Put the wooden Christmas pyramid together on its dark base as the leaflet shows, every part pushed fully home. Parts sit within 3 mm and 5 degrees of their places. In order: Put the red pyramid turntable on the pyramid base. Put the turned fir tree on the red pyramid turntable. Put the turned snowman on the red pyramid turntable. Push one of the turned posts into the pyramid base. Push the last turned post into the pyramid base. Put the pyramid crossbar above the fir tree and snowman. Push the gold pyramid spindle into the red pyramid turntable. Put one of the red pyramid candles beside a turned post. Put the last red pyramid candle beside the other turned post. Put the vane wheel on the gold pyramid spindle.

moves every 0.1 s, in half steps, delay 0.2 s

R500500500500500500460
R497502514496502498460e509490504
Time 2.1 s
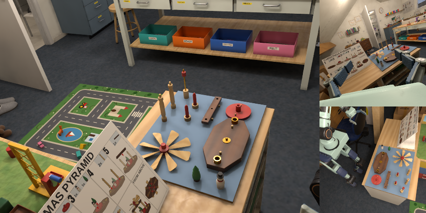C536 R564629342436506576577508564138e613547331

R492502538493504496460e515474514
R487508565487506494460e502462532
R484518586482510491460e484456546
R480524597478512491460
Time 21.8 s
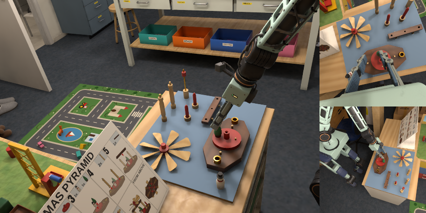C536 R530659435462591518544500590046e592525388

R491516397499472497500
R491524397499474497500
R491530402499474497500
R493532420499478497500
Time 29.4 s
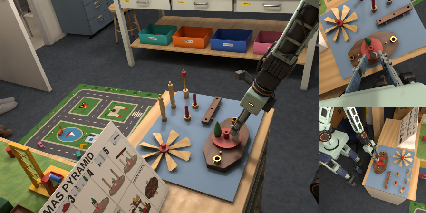C536 R545666436468592522558501581040e593524387

R470484521e491506491
R466484523498498499500e478516473
R445482542496498498500e459532466
R427480551497500496500e447544471
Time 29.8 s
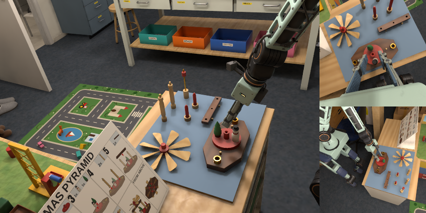C536 R539662440469593522558500581040e595523392

R422480557498500495500e444546487
R421480559e443548503
R420482561498500499500
R419484558496500498500
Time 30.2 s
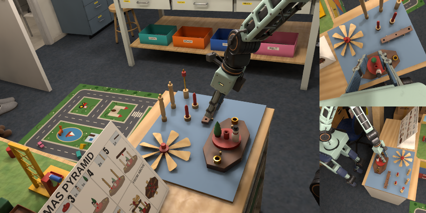C536 R525657450472594520558500582040e584531386

R419484558496498498500
R421486559498498499500
R421486559498500499500
R419488558498500499500
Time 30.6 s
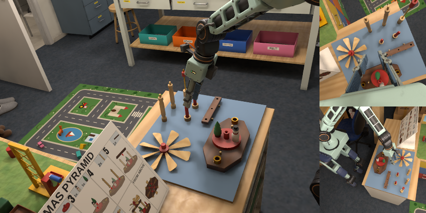C536 R508653464475595517557500582040e572543391

R417488559498498499500
R426494554498498499500
R439502546498500499500
R458508530
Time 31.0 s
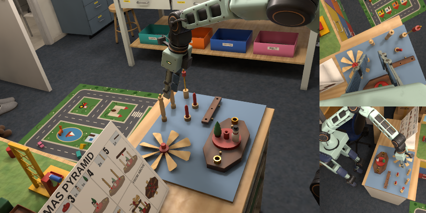C536 R490650477478596516557499582040e562557403

R478508513
R492506503
hold
R500502500
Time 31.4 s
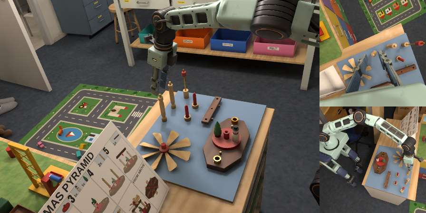C536 R481652484480597515557499582040e559569414

hold
hold
R503516499
R506536501
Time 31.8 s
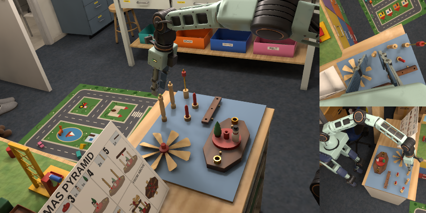C536 R481653484479597515557500582040e559569414

R506552501
R504556500
R500544500
R500528500
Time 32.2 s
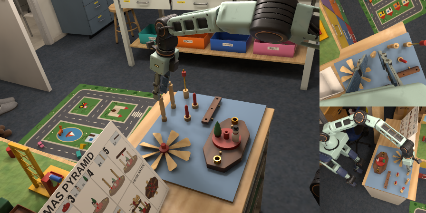C536 R482659484479597515557500582040e558571414

R502514501
hold
hold
R498500499500500500460
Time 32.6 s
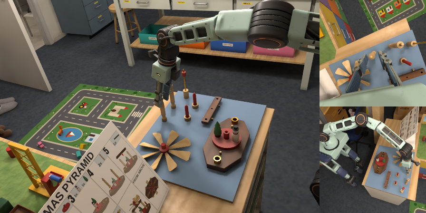C536 R482666484479597515557500582040e557574414

hold
R500500500
hold
hold
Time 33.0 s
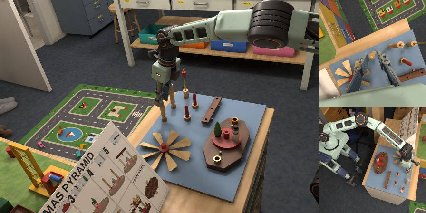C536 R482666484479597515557500582028e557574414

hold
hold
hold
R500474500
R504452496
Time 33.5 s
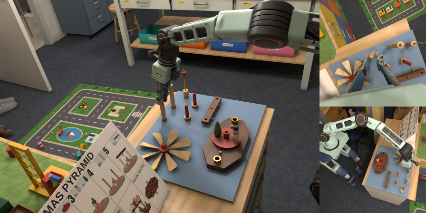C536 R482666484479597515557500582018e557574414

R530454472498498499500
R553470448500496500500
R567478429500494500500
R572482420499492497500
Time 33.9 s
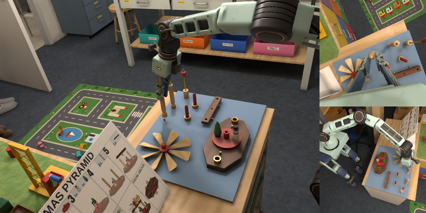C536 R485659482478597514556500583018e559567411

R571486417500492496500
R569488416502492496500
R570490414501490498500
R570490414499490497500
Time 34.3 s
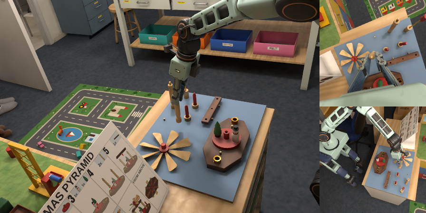C536 R500655465477596514552500585018e567549395

R567492415499492497500
R565494414499492497500
R567496415499490497500
R565500416499490497500
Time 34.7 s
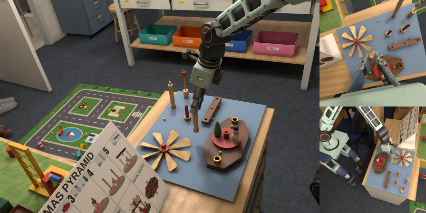C536 R515653446476596512546500589018e580535383

R554508429498492499500
R539514448500494500500
R520514474
R506510492499498497500
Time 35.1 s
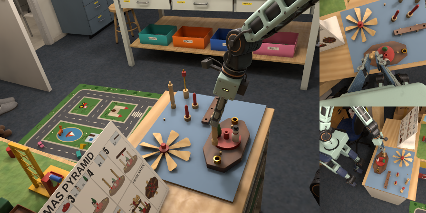C536 R528653428475596510540500592018e593526377

R500506500
R500504500
hold
R500500500
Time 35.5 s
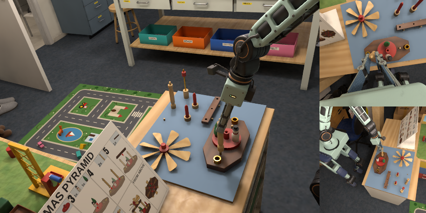C536 R531655425476597510538500592018e594526377

hold
hold
R497506501
R497512501
R498514499
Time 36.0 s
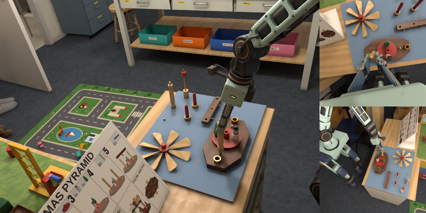C536 R531655425476597510538500592018e594526377

R501512498
R500514500
R500516500
R500516500
